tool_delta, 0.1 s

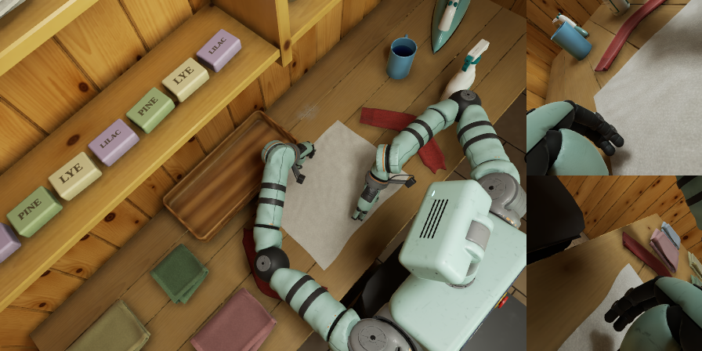R 162 1174 380, 0 100 0, -64 0 -77, 35, tips 13 15 104, 18 62 105, 4 63 105. L -6 1173 552, 0 100 0, -64 0 -77, 35, tips 13 -15 104, 18 -62 105, 4 -63 105. Base. Camera 2059, -11 91 39, 99 12 0

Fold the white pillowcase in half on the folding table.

R500500500500500500497t500503500i500498500m500498500 L500500500500500500497t500497500i500502500m500502500 B500500500
